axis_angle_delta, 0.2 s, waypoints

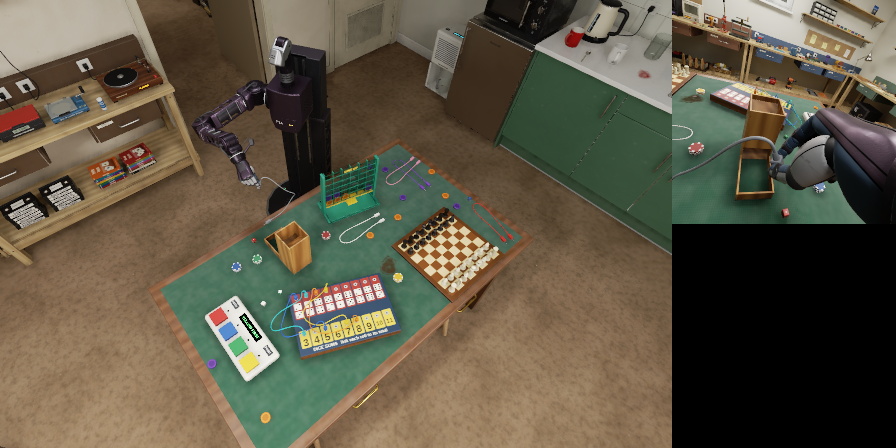R 537 64 285, -9 42 -90, 83 53 16, 1, tips 12 30 104, 13 50 106, 6 37 54, -8 35 49, -18 34 45. Base. Camera 1436 723 1472, -55 -19 -81, -33 94 0

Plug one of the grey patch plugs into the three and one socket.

position: -0.2 -1.4 8.5; rotation: 0.71 0.63 -0.30 26.6; gripper: 0.1; thumb: 0.1 0.9 -0.2; index: 0.1 -0.9 -0.3; middle: 0.0 0.0 0.0; ring: 0.0 0.0 0.0; little: 0.0 0.1 0.0
base: 0.0 0.0 0.0
